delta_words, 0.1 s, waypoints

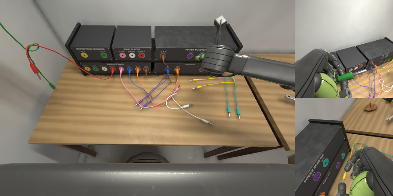R 244 371 431, -23 67 71, 97 17 16, 14, tips 17 27 106, 17 68 108, 6 44 74, -10 40 66, -22 39 59. L -366 57 340, 66 74 -11, -18 1 -98, 0, tips 19 -37 105, 18 -57 108, 7 -45 63, -10 -43 56, -22 -42 50. Base. Head 0 58. Camera 640, 0 85 52, 100 0 0

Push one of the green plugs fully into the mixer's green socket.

R right 1 tipaway 0 open 1t500500500i500500500m500500500r500500500l500500499 L right 0 ccw 1t504472479i508531473m500500499r499500500l500499499 B500500500 E502497
